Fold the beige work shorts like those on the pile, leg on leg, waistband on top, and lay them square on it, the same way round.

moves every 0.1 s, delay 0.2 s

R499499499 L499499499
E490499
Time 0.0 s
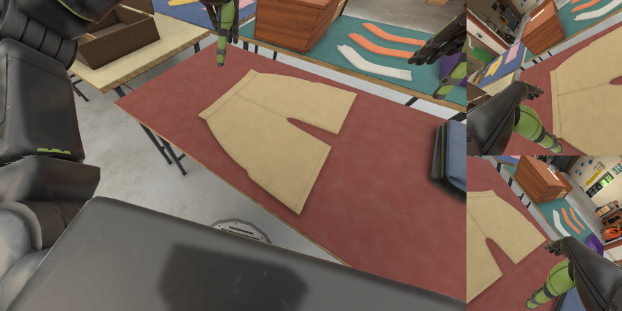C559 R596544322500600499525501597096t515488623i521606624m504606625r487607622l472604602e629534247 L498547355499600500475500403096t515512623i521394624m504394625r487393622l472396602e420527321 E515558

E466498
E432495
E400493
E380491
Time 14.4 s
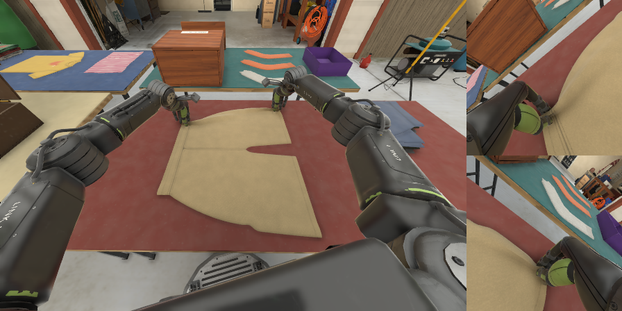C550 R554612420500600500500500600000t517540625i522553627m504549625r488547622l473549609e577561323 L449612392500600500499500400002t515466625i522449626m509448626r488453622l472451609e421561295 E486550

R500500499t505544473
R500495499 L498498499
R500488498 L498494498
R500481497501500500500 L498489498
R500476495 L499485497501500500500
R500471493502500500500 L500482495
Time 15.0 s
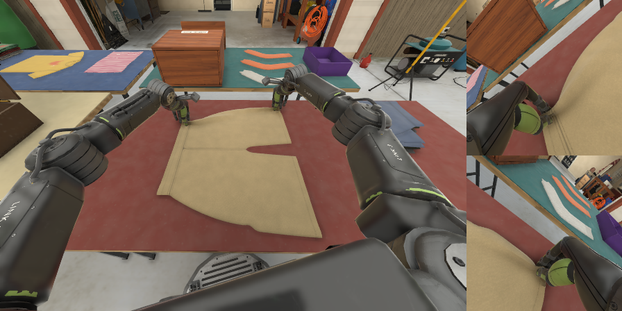C550 R554611419500600500500500600000t517540625i522553627m504548625r488547622l473549609e577560322 L449612391500600500500500400002t515465625i522448626m509448626r488453622l472451609e421560295 E486550

R500468491 L499481493502500500500
R500467488501500500500 L499481492
R499469486501500500500 L499482491502500500500
R499470484502500500500 L499482490
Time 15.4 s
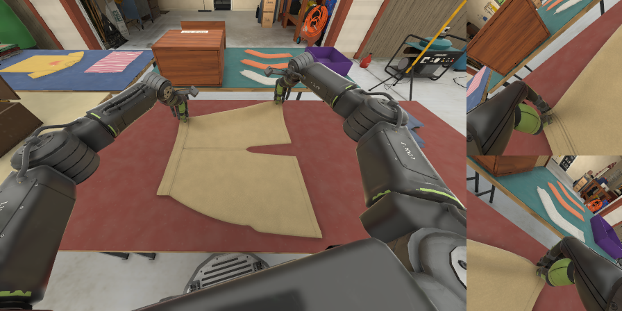C550 R555601418500600502500498600000t517540625i522553627m504548625r488547622l473549609e582556321 L449606390500600501500501400002t515465625i522448626m509448626r488453622l472451609e418558294 E486550

R499471482502500500500 L499482490502500500500
R500472480502500500500 L499483489e489490495
R499473480502500500500 L499485487502500499500
R500476480 L499486487
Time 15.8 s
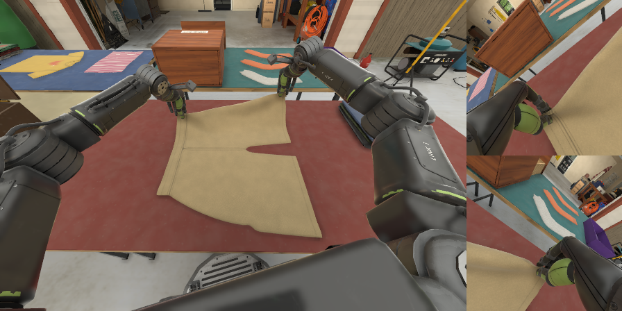C550 R554587411500600504500496600000t517540625i522553627m504548625r488547622l473549609e589551318 L448598387500600505500505400002t515465625i522448626m509448626r488453622l472451609e412555292 E486550

R499479482501500500500 L499488489501500500500
R499488489 L499493494
L499497497
hold
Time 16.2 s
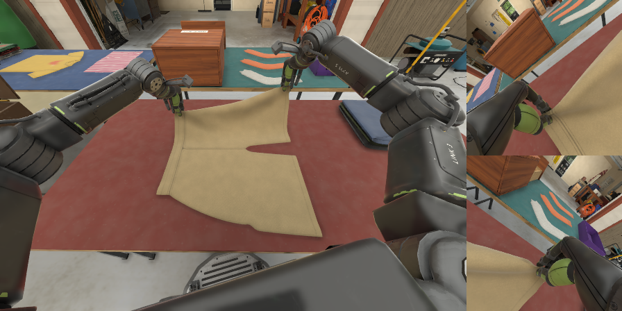C550 R555578404500600507501493600000t517540625i522553627m504548625r488547622l473549609e596548314 L449592383500600507500507400002t515465625i522448626m509448626r488453622l472451609e407551289 E486550

hold
hold
hold
R499498499 L499498499
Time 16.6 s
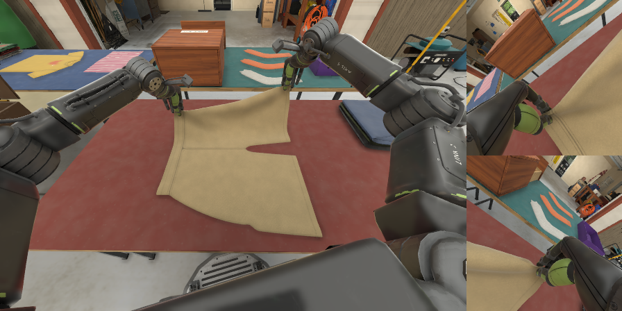C550 R554576403500600507501493600000t517540625i522553627m504548625r488547622l473549609e596548314 L448591382500600507500507400002t515465625i522448626m509448626r488453622l472451609e407551289 E486550

L499498500
R499498500
hold
hold
hold
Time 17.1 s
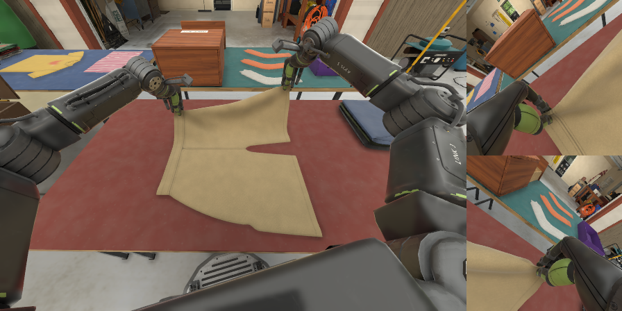C550 R554576403500600507500493600000t517540625i522553627m504548625r488547622l473549609e596548314 L448591382500600507500507400002t515465625i522448626m509448626r488453622l472451609e407551289 E486550

hold
R500492492501500500500 L499495495501501500500
R500486485502500500500 L499492491502501500500
R499479479503500500500 L499488487503500500500
R499476474 L500486484
R500474471502500500500 L500484482503500500500
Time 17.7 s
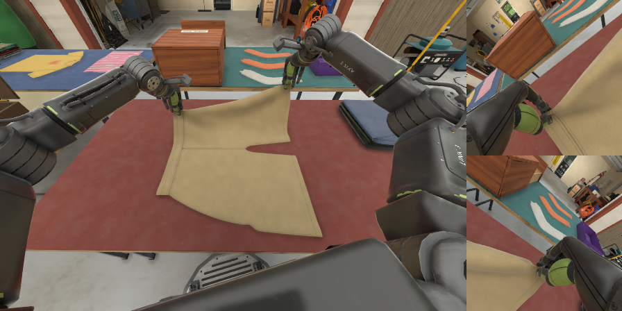C550 R554573400500600508500492600000t517540625i522553627m504548625r488547622l473549609e598547312 L448590381500600508499508400002t515465624i522448626m509448626r488453622l472451609e405551288 E486550

R500474469503500500500 L499485481503500500500
R499474467503500500500 L499485480503500499500
R499475466503500500500 L499485480503500499500
R499476465503500500500 L499486480503500500500
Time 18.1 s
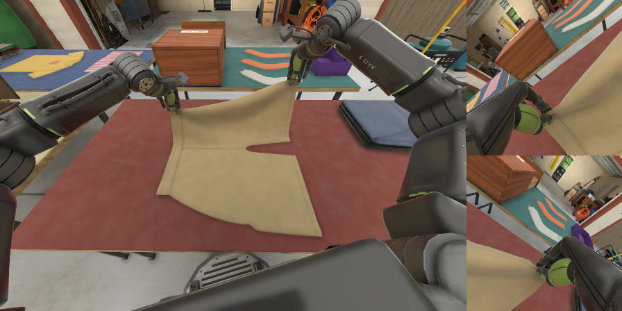C550 R554563389500599512501488599000t517540625i522553627m504548625r488547622l473549609e604545307 L448584374500599513499513401002t515465624i522448626m509447626r488453622l472451609e399549284 E486550

R499478464503500500500 L499488479503500500500
R499481462503500500500 L499489477503500500500
R499483461503500500500 L499490477503500500500
R499487462503500500500 L499492477503500500500e488496488
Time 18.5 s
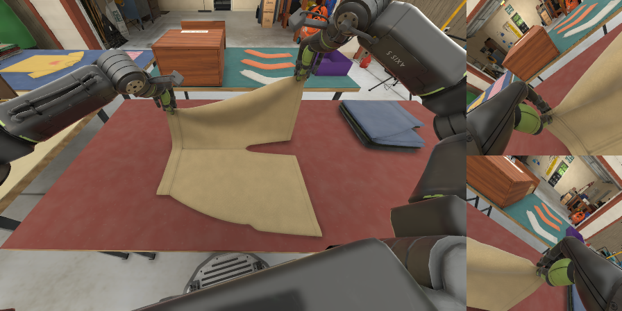C550 R554554375500598518501482598000t517540625i522553627m504548625r488547622l473549609e610543302 L448578366500598517500517402002t515465624i522448626m509447626r488453622l472451609e393548279 E486550

R500490463503500500500 L499494478503500500500e487497487
R500494465502500499500 L499497479503500500500e490499489
R499496468502500500500 L500499481503500500500
R499499472502500500500 L499501484
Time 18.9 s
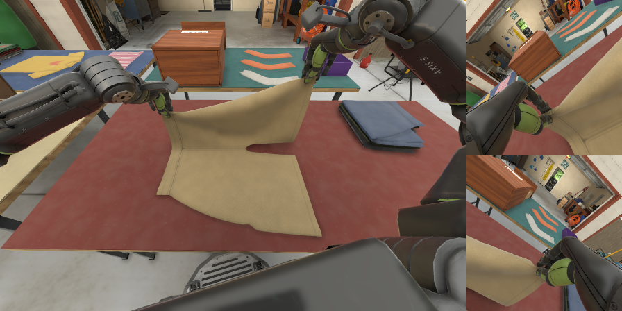C550 R554549360500597523501477597000t517540625i522553627m504548625r488547622l473549609e615542296 L448576357500597523500523403002t515465624i522448626m509447626r488453622l472451609e388548274 E486550

R499499477502500500500 L499498487502501500500
R499500487 L499499492
hold
R500499499
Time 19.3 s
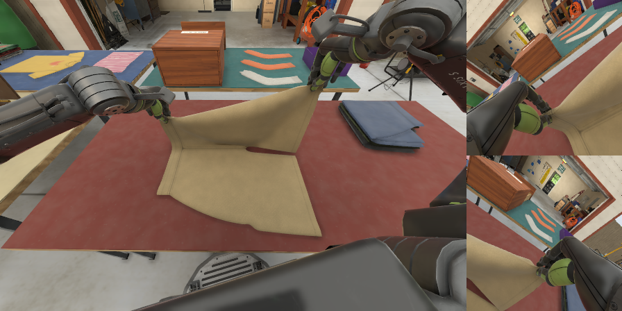C550 R554548348500596527501473596000t517540625i522553627m504548625r488547622l473549609e619542291 L448575351500597526499526403002t515465624i522448626m509447626r488453622l472451609e385548271 E486550

L500499499
hold
hold
hold
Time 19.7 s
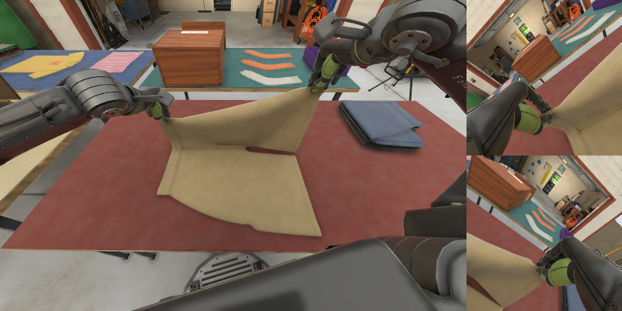C550 R554548347500596526501474596000t517540625i522553627m504548625r488547622l473549609e619542291 L448575350500596526499526404002t515465624i522448626m509447626r488453622l472451609e384548270 E486550

hold
hold
hold
hold
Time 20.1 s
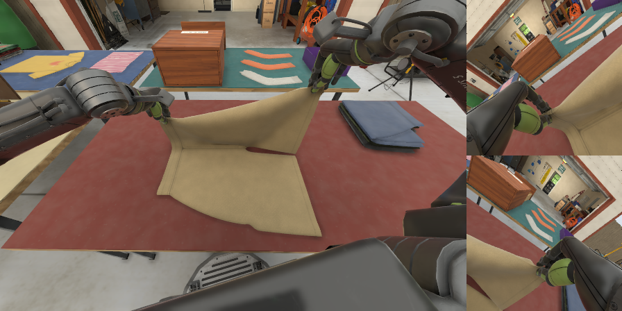C550 R554548347500596526501474596000t517540625i522553627m504548625r488547622l473549609e619542291 L448575350500596526499526404002t515464624i522448626m509447626r488453622l472451609e384548270 E486550

hold
hold
hold
hold
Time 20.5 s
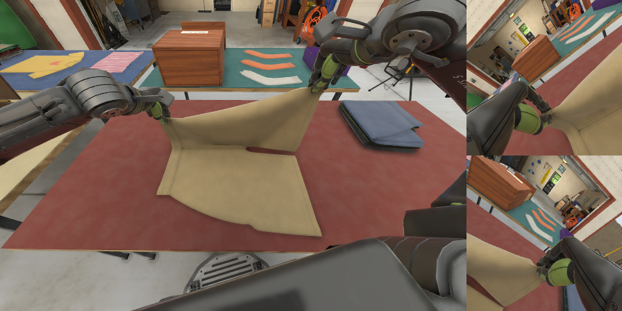C550 R554548347500597526501474596000t517540625i522553627m504548625r488547622l473549609e619542291 L448575350500596526499526404002t515464624i522448626m509447626r488453622l472451609e384548270 E486550

hold
hold
hold
hold
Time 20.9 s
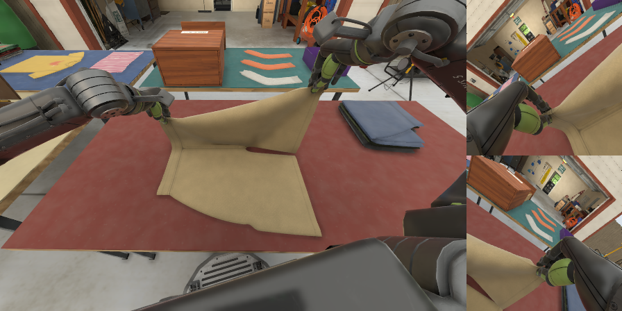C550 R554548347500596526501474596000t517540625i522553627m504548625r488547622l473549609e619542291 L448575350500596526499526404002t515464624i522448626m509447626r488453622l472451609e384548270 E486550

hold
hold
hold
hold
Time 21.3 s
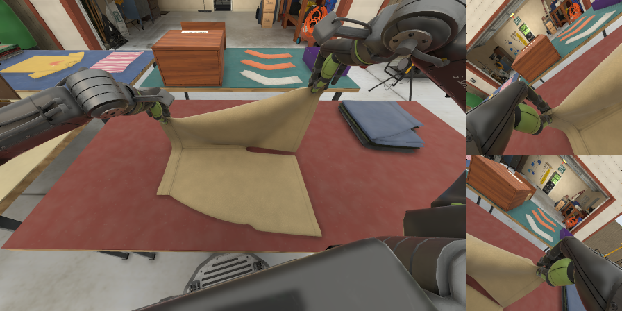C550 R554548347500596526501474596000t517540625i522553627m504548625r488547622l473549609e619542291 L448575350500596526499526404002t515464624i522448626m509447626r488453622l472451609e384548270 E486550

hold
L499499499
R499498499
R498498501 L498499500500499500500 B499500499
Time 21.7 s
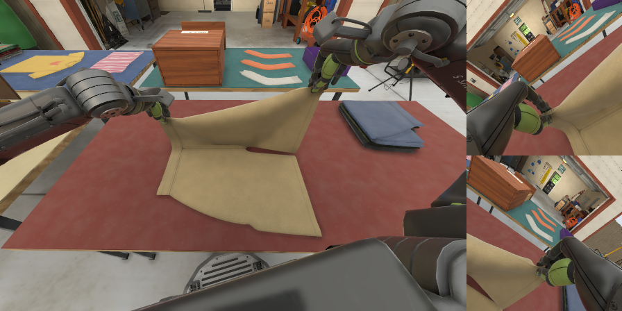C550 R554548347500596526501474596000t517540625i522553627m504548625r488547622l473549609e619542291 L448575350500596526499526404002t515464624i522448626m509447626r488453622l472451609e384548270 E486550

R497498502500499500500 L497499501 B497500498
R497499503 L497499502 B496501498
R497499503 L496499502 B495501497
R495498505 L495499502500499500500 B495501497
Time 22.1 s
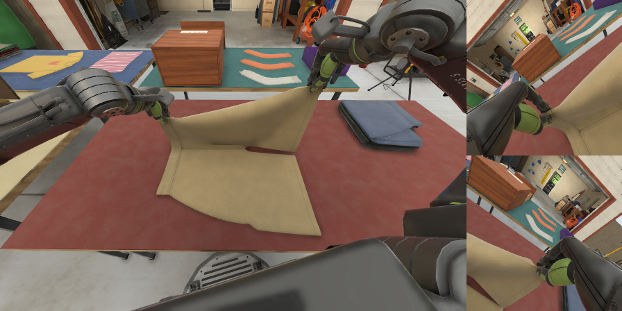C550 R553548348500597526500474597000t517540625i522553627m504548625r488547622l473549609e618542291 L448576350500597526500526403002t515464624i522448626m509447626r488453622l472451609e384548270 E486550

R494498507500499500500 L495499504 B494501496
R494499509 L495498505500499500500 B492501495
R494499510501499500500 L493499505 B491501494
R493497509501499500500 L493498505501499500500 B490501494
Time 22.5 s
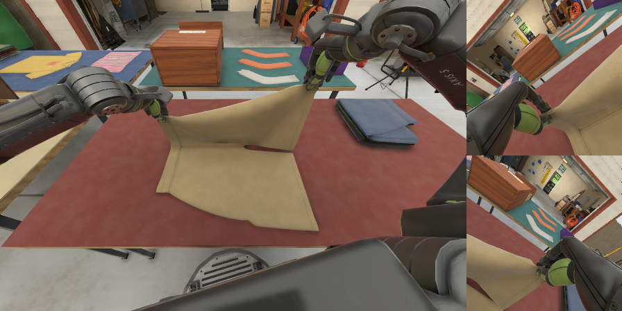C550 R552548351500597526499474597000t517540625i522553627m504548625r488547622l473549609e617542294 L446576353500597526501526403002t515464624i522448626m509447626r488453622l472451609e385548270 E486550

R492498510500498500500 L492498506501498500500 B490501494
R491499513 L491499508 B489501493
R491499514501498500500e492496508 L490499508500499500500 B488502492
R491498514 L490499508500498500500 B487502491
